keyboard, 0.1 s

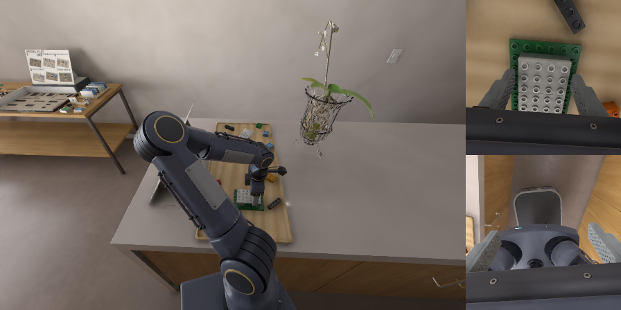R 404 232 -62, 0 100 0, 24 0 -97, 110. L 89 627 415, 0 100 0, -6 0 -100, 70. Base. Head 76 44. Camera 678, 0 70 72, 100 0 0

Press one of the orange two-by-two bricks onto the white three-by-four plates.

L> d3 r9 w12 q1
